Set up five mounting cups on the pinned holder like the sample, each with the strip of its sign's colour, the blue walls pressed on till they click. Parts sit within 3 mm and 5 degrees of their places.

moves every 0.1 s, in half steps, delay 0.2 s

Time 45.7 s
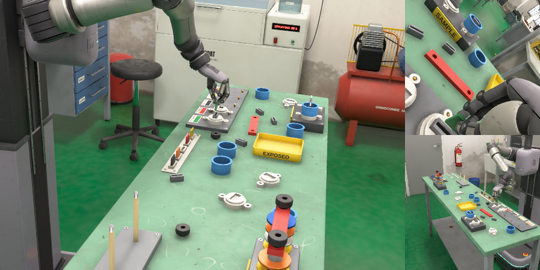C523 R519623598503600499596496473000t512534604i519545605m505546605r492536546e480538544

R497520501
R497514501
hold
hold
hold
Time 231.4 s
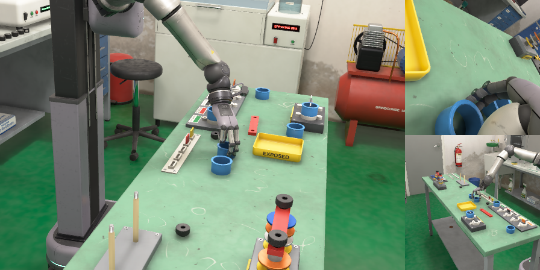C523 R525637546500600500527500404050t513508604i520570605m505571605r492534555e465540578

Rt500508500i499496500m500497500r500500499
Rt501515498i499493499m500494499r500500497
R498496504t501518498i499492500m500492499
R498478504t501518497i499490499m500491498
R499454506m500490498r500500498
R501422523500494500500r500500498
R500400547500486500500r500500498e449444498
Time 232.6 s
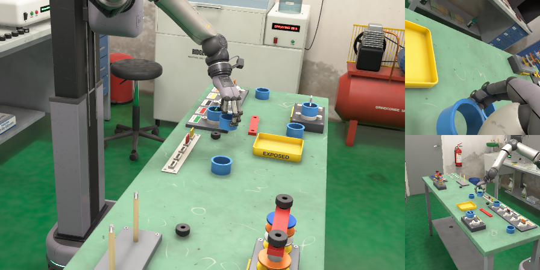C523 R526620560500600500542500409044t513511604i520567605m505568605r492534550e457530578

R507496675500442500500e528480524
R506498676500442500500e540484527
R506498676502442501500e548486534
R506500676502442501500r500501499
R506500676502442501500
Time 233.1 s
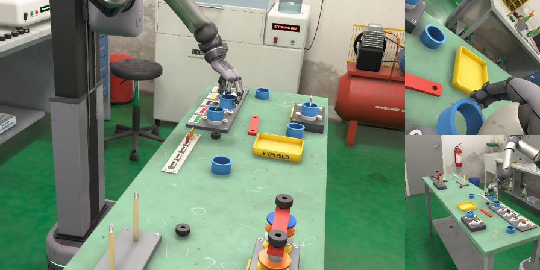C523 R527618594500600499574499432044t513511604i520567605m505568605r492535547e459524582

R507502670502444501500
R504504657500448500500
R504508628500458500500
R501512595500468500500
R500510556502480501500
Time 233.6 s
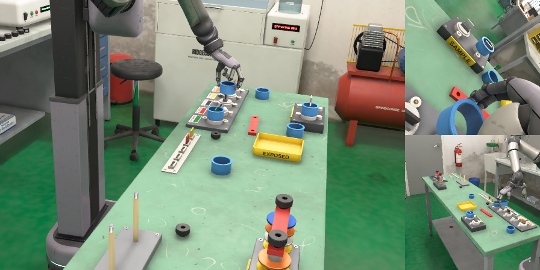C523 R528619627500600499593500464044t513511604i520567605m505568605r492536547e472522591

R500506530
hold
hold
hold
hold
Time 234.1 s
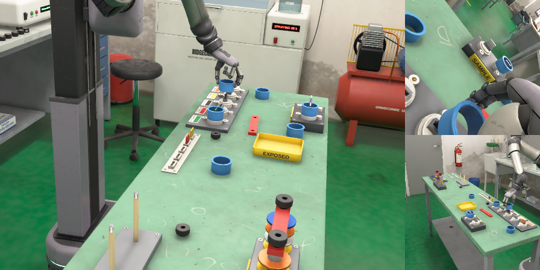C523 R529620636500600500597500475043t513511604i520566605m505568605r492536547e478523596

R500516504501500498500
R500534509500500496500
R500548509
R501552507
R501546503t499518497i500492499
R501536503
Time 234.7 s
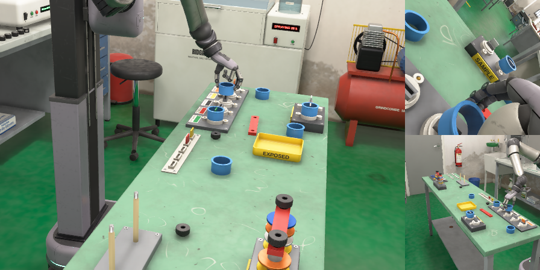C523 R529624637501600500597499475043t513511604i520566605m505568605r492536547e480527596

R499522502
hold
hold
hold
R499504502t502522496i498490499m500488498
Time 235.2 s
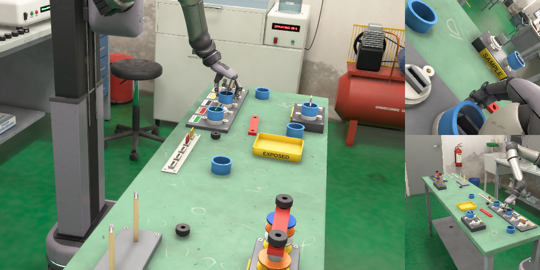C523 R529631637502600500597498475043t512511604i521566605m505568605r492536547e484532597

R499506502t504535490i498484497m500482495r500500501
R499516502499500502500t505541485i498480495m500479493
R500524500t505542484i498479495m500477493
R500532500500500504500t505542484m500477493
R500536500502500505500r500500499
R500536500i497479495m500478494
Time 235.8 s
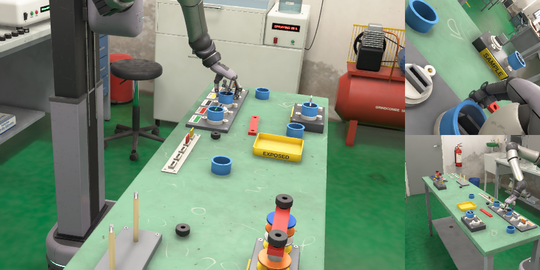C523 R529632637502600500597498475041t512512604i521564605m505567605r492536547e484533597

R500534500499500502500
hold
R497522496500500500500
hold
hold
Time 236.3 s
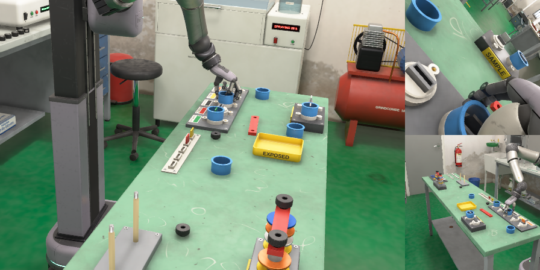C523 R529634638502600499597498475039t514513604i521562605m505567604r492536547e486534597

hold
hold
R497502496t502536488i497485496m500482495
R497486496t502531491i498487497m500484496
R499484497t501528493i498489498m500486497
R499484497t501525494i498490498m500487497
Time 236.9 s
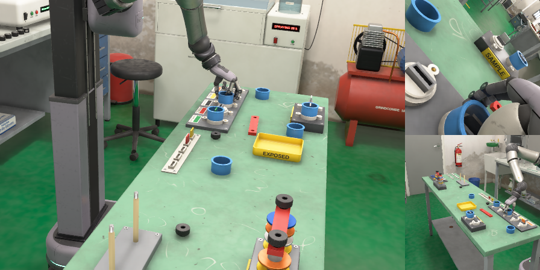C523 R529633638502600500597498475040t514513604i521563605m505567604r492536547e485535597

Rt500523495i498491498m500488497
Rt500519497i498493499m500489498r500501500
Rt499515498i498495499m500491499
Rm500492499
R499500502t500515498
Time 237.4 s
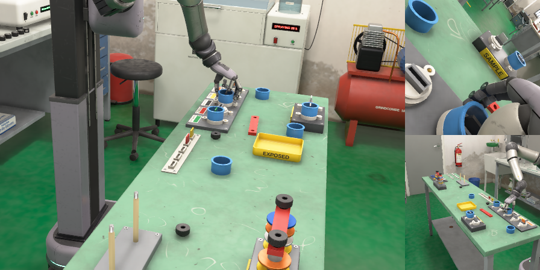C523 R529632637501600500597499475041t514512605i521563605m505568605r492536546e484532596

R499506502i499495499
R499512502t500511499i500496500m500494499
R499512502t500504500i500499500m500498500
Rt500499500i500501500m500501500
Rt500498500i499502500m500502500
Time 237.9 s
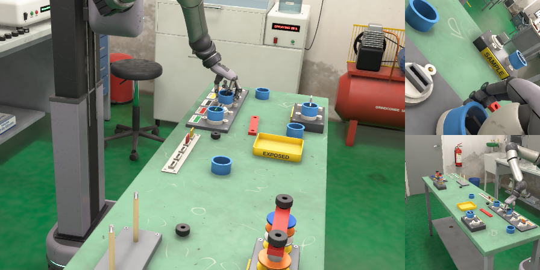C523 R529632637501600500597499475042t514511605i521564605m505568606r492537546e484533596

Rt499497500i499503500m500504500
Rt499496500i500504500m500505500
Rt499493500i500510500m500506500r500499504
Rt499495500i500508500m500503500
Rt499498500r500497506
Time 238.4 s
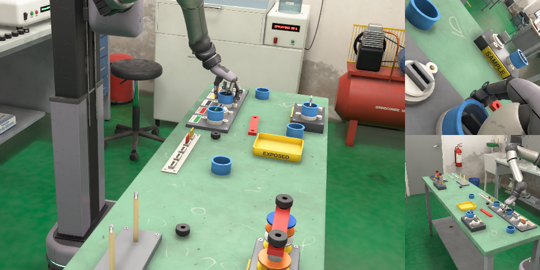C523 R529633637501600500597499475051t513507605i520568605m505573606r492537547e485534596

Ri500501500r500498505
R499496502r500499504
R499480502r500500503
R499464502
R498464504e479494480
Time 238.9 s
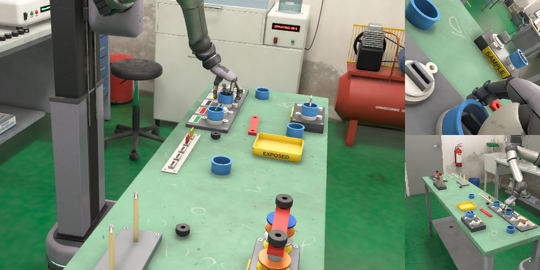C523 R529633637501600500597499475058t512504605i520575605m505575606r492534554e485534596

Re477524461
Re476554447
Re475570444
R500496496t500502500i500496500m501496500e469572446
R500478470t500510500i500488500m501488500e450544445
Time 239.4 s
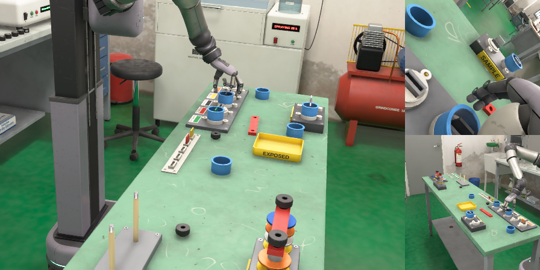C523 R529628637501600500597499475058t512504605i520575605m505575606r492534555e481535592

R500462439i500488500e424516438
R496460399t500510500i500488500m500487500
R489470368t500510500i500488500m500487500
R479484349t500510500i500494500m500494500
R469494342499500502500t500511500i500494500m500494500
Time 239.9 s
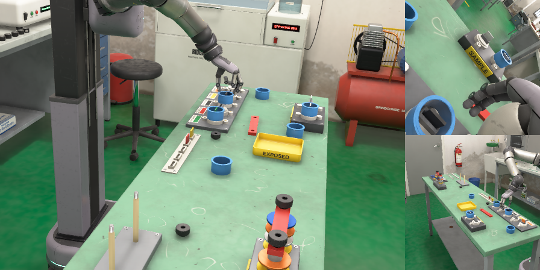C523 R529624627501600500597499475035t513514605i520561605m506561606r492534555e470543580

R457498343t500503499m500496499
R446498348t501507498i499493499m499493498r500500499
R432500357t500503499i500498499m500498499r500500501e315642492
R419502366t500509498i499497499m500497499r500500499e320662522
R410502377t499500501i500502501m500502501r500500501
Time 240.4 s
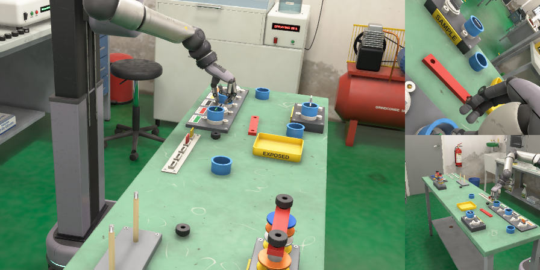C523 R522622595501600500597499475014t513525604i520552605m505551605r492534555e439551568

R404504390t500501500i500499500m500499500r500500499
R414502413t500497501i500501500m500502500r500500501
R432502436m500501500
R458500460
hold
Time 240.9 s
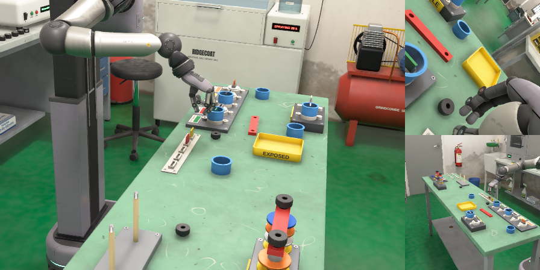C523 R505622573501600500597499475011t513527604i520551605m505551605r492534555e409577575

R492500494
hold
hold
hold
R499530506
R496558507
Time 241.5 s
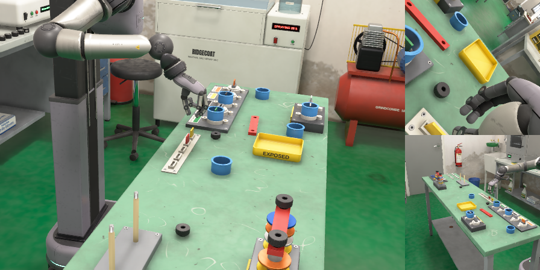C523 R501623569501600500597499475013t513527604i520552605m505552605r492534556e404580578

R496572507
R498564504500502500500t500504500i500498500m500496500e503510504
R499546502i500497500
R501528503t500504500m500495500
Rt500504500i500497500m500495500
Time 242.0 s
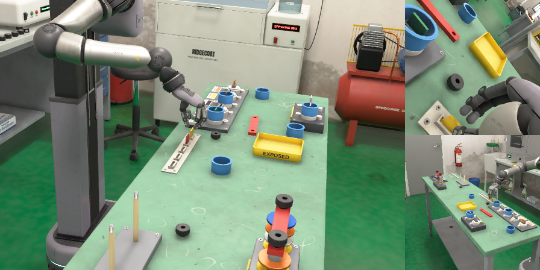C523 R501633570500600500597500475010t513528604i520551605m505551605r492534556e404581578

Rt500504500i500497500m500495500
Rt500504500i500497500m500495500
Rt500499500i500496500m500501500
hold
Ri500496500m500501499
